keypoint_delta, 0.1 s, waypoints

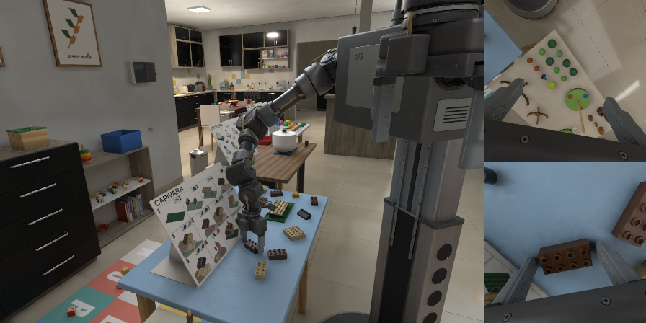R 18 601 890, 0 100 0, 64 0 -77, 83. L 201 82 315, 0 100 0, 27 0 -96, 110. Base. Camera 619, -1 30 95, 100 3 0

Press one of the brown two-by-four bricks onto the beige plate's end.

R500500501533501460470500537 L501500500 B499500500
